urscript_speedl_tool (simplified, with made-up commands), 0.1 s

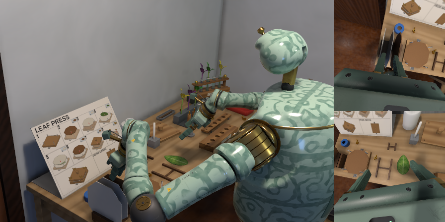R 109 739 1421, -61 78 16, 26 0 97, 110. L -143 731 1062, -34 91 24, 57 0 82, 22. Base. Camera 1759, 2 42 91, 100 -4 0

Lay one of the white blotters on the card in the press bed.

right: speedl(in_tool([0.000, 0.000, 0.000, 0.00, 0.00, 0.00]), a=5)
right: rq_move(0)
left: speedl(in_tool([0.006, 0.012, 0.058, 0.00, 0.00, 0.00]), a=5)
left: rq_move(211)
set_base([0.000, 0.000, 0.00])
